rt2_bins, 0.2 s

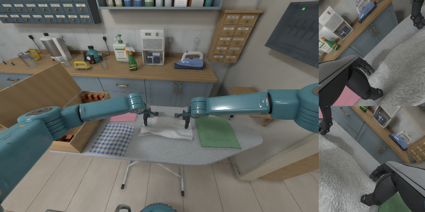R 541 -104 908, -9 0 -100, 100 0 -9, 54, tips 15 12 125, 21 82 126, 4 82 126. L 539 122 907, -9 0 -100, -100 0 9, 54, tips 15 -12 125, 21 -81 126, 4 -82 125. Base. Head 6 43. Camera 140 9 1398, 73 7 -68, 10 -99 0

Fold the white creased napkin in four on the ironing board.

0 126 128 129 129 134 128 110 128 128 128 128 128 128 128 128 128 125 128 129 129 134 128 110 128 128 128 128 128 128 128 128 128 128 128 128 128 128
